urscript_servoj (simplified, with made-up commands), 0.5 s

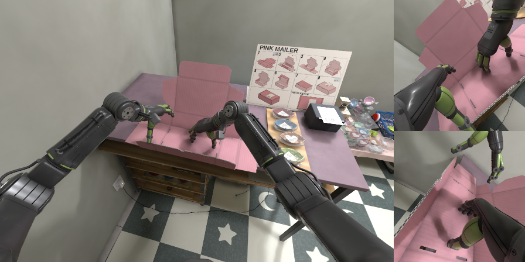R joints 50 4 -36 61 54 -73 -42, 563 3 817, 2 0 -100, 35 94 1, 79, tips 15 0 124, 21 94 125, 4 93 125, -13 95 121, -28 95 107. L joints 47 37 -42 95 49 -67 15, 560 168 892, 8 -7 -99, -91 41 -10, 96, tips 15 30 113, 21 -123 113, 4 -127 111, -13 -127 108, -29 -120 89. Torso joints 394. Base. Head 3 46. Camera 78 5 1368, 71 3 -71, 5 -100 0
right: servoj([0.8666, 0.0742, -0.6197, 1.0584, 0.9364, -1.2766, -0.7407])
right: rq_move(46)
right: set_thumb([0.015, 0.000, 0.124])
right: set_index([0.021, 0.094, 0.125])
right: set_middle([0.004, 0.093, 0.125])
right: set_ring([-0.013, 0.095, 0.121])
right: set_little([-0.028, 0.095, 0.107])
left: servoj([0.8238, 0.6432, -0.7406, 1.6539, 0.8517, -1.1683, 0.2567])
left: rq_move(0)
left: set_thumb([0.015, 0.030, 0.113])
left: set_index([0.021, -0.123, 0.113])
left: set_middle([0.004, -0.127, 0.111])
left: set_ring([-0.013, -0.127, 0.108])
left: set_little([-0.029, -0.120, 0.089])
set_torso([0.394])
set_base([0.000, 0.000, 0.0000])
set_head([0.0503, 0.8001])

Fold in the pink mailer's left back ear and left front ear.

right: servoj([0.8670, 0.0729, -0.6217, 1.0552, 0.9346, -1.2782, -0.7392])
right: rq_move(42)
right: set_middle([0.004, 0.095, 0.125])
left: servoj([0.9451, 0.5473, -0.6994, 1.0789, 1.1490, -0.9255, -0.3636])
left: set_thumb([0.014, 0.036, 0.106])
left: set_index([0.021, -0.130, 0.106])
left: set_middle([0.004, -0.130, 0.108])
left: set_ring([-0.013, -0.130, 0.104])
left: set_little([-0.031, -0.125, 0.083])
set_base([0.000, 0.000, 0.0004])
